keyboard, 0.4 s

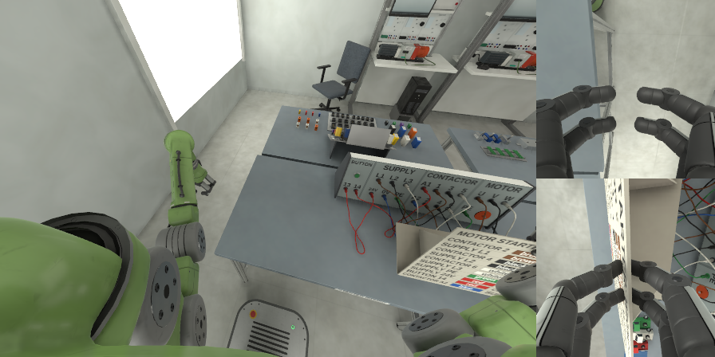R 695 463 146, 0 100 1, 24 -1 97, 0, tips 18 -8 144, 18 4 146, -18 5 146, -18 -7 144. L -280 613 444, 0 100 0, -97 0 25, 20, tips 18 18 130, 18 -18 131, -18 -17 130, -18 18 130. Base. Head 14 50. Camera 1668, 0 77 64, 100 0 0

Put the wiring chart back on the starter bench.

R> a1 middle 0 0 -1 ring 0 -1 1 B -2 77 0.1
